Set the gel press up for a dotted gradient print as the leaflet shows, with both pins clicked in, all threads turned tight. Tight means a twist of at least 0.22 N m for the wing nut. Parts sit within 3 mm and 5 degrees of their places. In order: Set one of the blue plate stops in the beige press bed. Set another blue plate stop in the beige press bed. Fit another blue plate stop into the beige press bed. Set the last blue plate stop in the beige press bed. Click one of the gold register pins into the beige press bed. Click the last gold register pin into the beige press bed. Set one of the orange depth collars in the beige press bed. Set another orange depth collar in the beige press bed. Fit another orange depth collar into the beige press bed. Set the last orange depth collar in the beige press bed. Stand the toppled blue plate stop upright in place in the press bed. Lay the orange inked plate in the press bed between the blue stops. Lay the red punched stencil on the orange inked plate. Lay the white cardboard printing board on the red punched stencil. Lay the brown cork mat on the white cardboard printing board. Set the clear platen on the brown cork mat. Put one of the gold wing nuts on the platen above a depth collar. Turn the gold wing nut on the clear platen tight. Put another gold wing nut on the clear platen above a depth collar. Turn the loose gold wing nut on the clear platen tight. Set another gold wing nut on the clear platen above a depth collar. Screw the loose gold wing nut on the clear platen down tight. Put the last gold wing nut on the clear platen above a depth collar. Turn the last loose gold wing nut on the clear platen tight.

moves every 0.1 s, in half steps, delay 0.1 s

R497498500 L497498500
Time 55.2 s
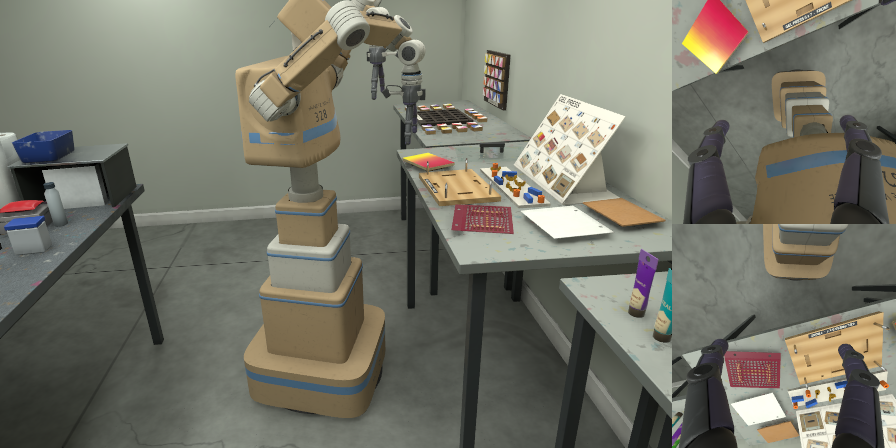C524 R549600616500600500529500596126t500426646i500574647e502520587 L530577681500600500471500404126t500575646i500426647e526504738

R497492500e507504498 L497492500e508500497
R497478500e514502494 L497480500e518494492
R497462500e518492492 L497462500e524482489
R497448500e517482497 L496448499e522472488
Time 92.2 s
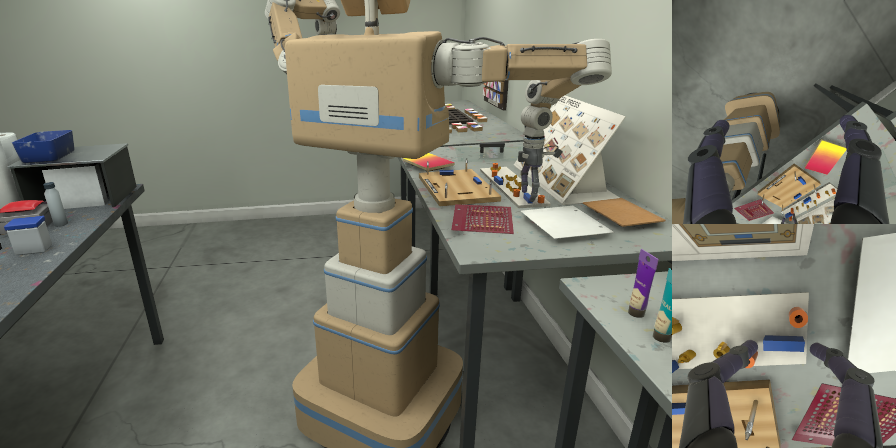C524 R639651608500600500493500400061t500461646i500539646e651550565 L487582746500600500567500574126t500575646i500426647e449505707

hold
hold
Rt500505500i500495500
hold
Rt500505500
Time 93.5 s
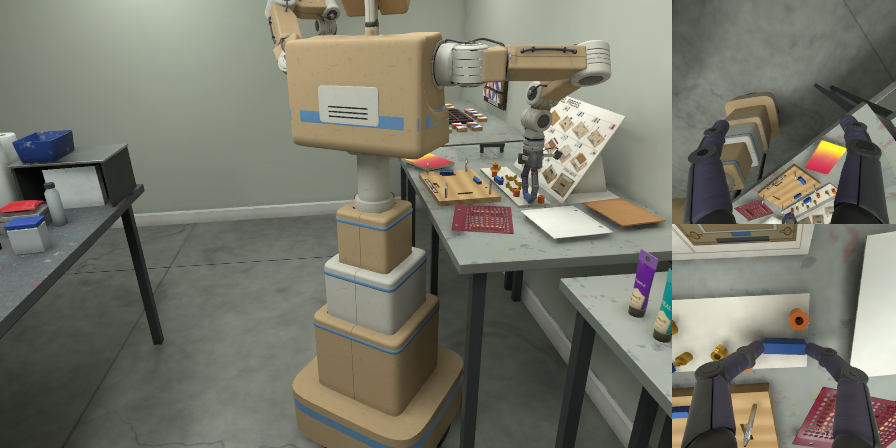C524 R639652608500600500493500400045t500470646i500531646e651551565 L487582746500600500567500574126t500575646i500426647e449505707

R499456499t500517495i500476493
R493428502t500516496
R486410506500498500500
R465418520
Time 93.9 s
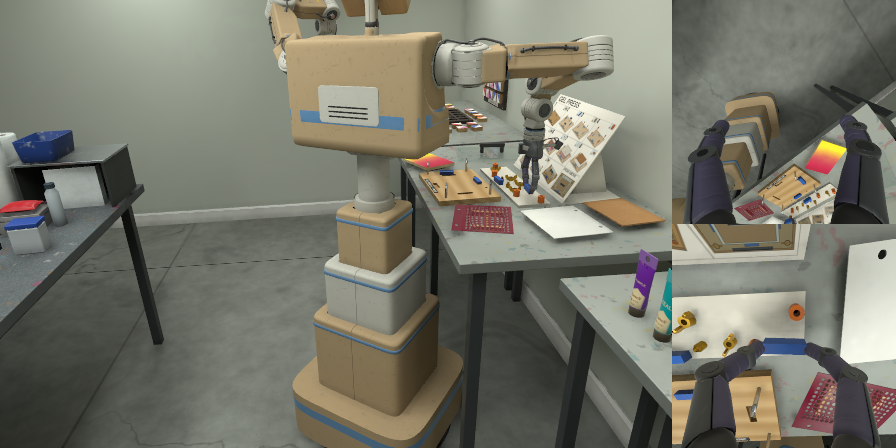C524 R638642608500600500494500400044t500470646i500531646e651547563 L487582746500600500567500574126t500575646i500426647e449505707

R436448539499496501500
R414478554499496501500e497480598
R403492560499496501500e489486615
R405496559500496500500e478494618
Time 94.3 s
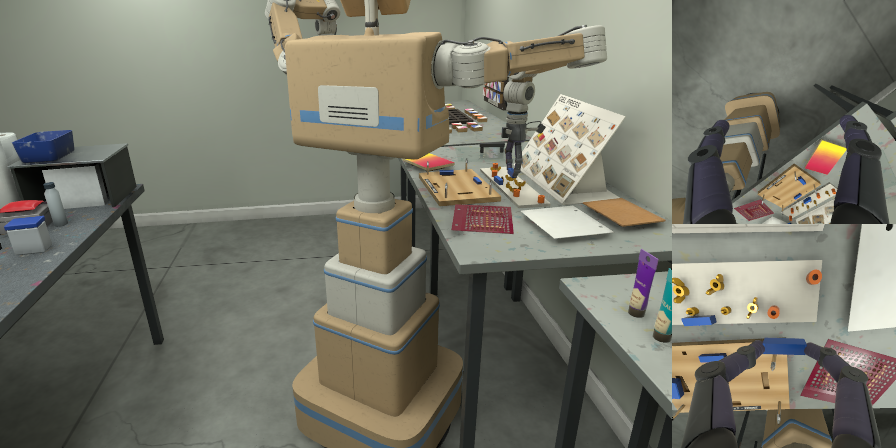C524 R625633617500600500496500400044t500470646i500531646e651541573 L487582746500600500567500574126t500575646i500426647e450505707

R406498557500496500500e469486619
R405498559501496501500e454480621
R407498556501496501500e444486611
R406498557500496500500
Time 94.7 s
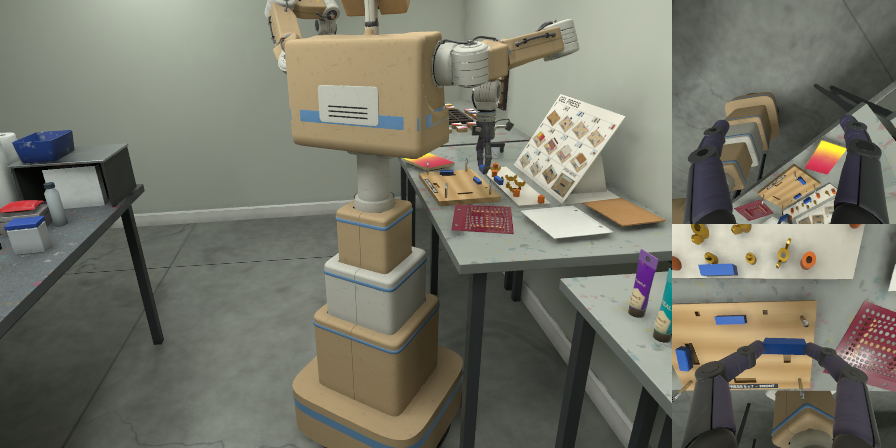C524 R606633629500600500499500400044t500470646i500531646e644538598 L487582746500600500567500574126t500575646i500426647e449505707

R407496559500496500500
R407498556501496501500
R407500556501496501500
R417516551501496501500
